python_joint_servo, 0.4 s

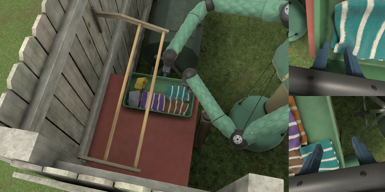R joints 62 47 -70 98 -116 89 71, 829 -286 149, 12 -5 -99, -41 -91 0, 60. L joints 57 12 -79 91 61 -96 -45, 682 -155 49, -7 3 -100, 86 -51 -8, 30. Torso joints 847. Base. Camera 1044 626 1820, -2 -42 -91, -97 21 -8
right.servo_j([1.089, 0.819, -1.226, 1.704, -2.029, 1.546, 1.246])
right.gripper.move(0.060)
left.servo_j([0.998, 0.202, -1.375, 1.586, 1.061, -1.681, -0.794])
left.gripper.move(0.030)
torso.move(0.847)
base.move(0.000, 0.000, 0.000)

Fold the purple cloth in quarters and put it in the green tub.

left.servo_j([1.015, 0.225, -1.343, 1.649, 1.071, -1.713, -0.733])
left.gripper.move(0.041)
